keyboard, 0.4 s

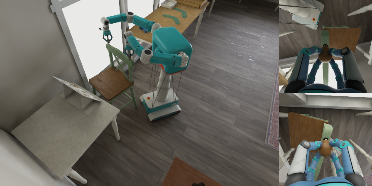R -341 996 1534, 0 100 0, 97 0 24, 28, tips 0 -20 122, 21 0 122, 0 22 122, -21 0 122. L -93 992 1278, 0 100 1, -3 1 -100, 27, tips 0 20 122, 21 0 122, 0 -21 122, -20 0 122. Base. Camera 1302, 1 78 62, 100 -1 0

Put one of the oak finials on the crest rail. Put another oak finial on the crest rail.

R> a1 f9 x15 middle 0 0 -1 ring 0 0 -1 L> f8 x15
